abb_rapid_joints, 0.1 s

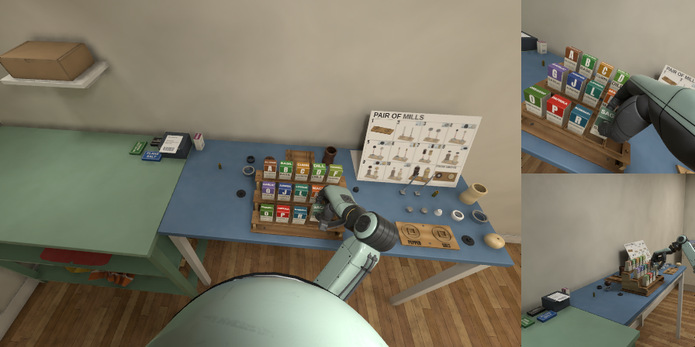R joints 40 4 126 39 -94 -19, 514 -156 149, 19 25 -95, 98 -3 19, 13, tips 20 34 148, 21 77 150, 9 55 76, -14 52 68. Torso joints 693. Base. Head 5 50. Camera 107 6 808, 64 5 -77, 8 -100 0
MoveAbsJ [40.3,4.5,126.1,38.7,-94.4,-19.1], vmax, fine, tool0;
g_MoveTo 12.9;
Set_thumb [19.9,34.0,148.1];
Set_index [20.6,77.4,149.6];
Set_middle [8.6,54.5,76.0];
Set_ring [-13.5,52.0,67.7];
Set_torso [693.0];
Set_base [0.0,0.0,0.0];
Set_head [4.6,50.3];

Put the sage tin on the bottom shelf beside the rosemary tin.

MoveAbsJ [40.2,3.6,125.1,38.6,-92.9,-20.2], vmax, fine, tool0;
g_MoveTo 0.0;
Set_thumb [21.9,50.9,143.1];
Set_index [22.6,61.4,144.6];
Set_middle [8.6,54.6,76.0];
Set_ring [-13.5,52.1,67.8];
Set_base [-0.1,0.0,0.0];
